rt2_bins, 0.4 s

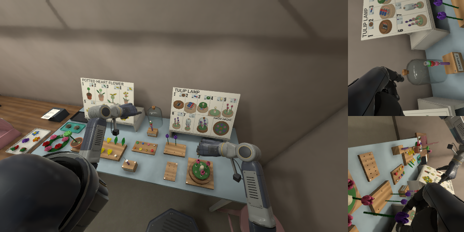R 458 -16 1005, 56 23 -79, -35 94 3, 9, tips 15 29 124, 15 62 125, 7 44 64, -10 42 56, -22 41 51. L 521 449 1055, 46 44 -77, -69 72 0, 72, tips 15 12 123, 16 -105 124, 6 -44 75, -10 -40 66, -22 -39 60. Base. Camera 110 27 1572, 67 22 -71, 32 -95 0

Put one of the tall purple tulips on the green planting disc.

0 119 112 110 128 130 128 255 128 128 128 128 128 128 128 128 127 128 129 128 128 129 127 128 128 128 128 128 128 64 128 128 128 128 128 128 128 128 128 128 128 128 128 128 128 128 128 128
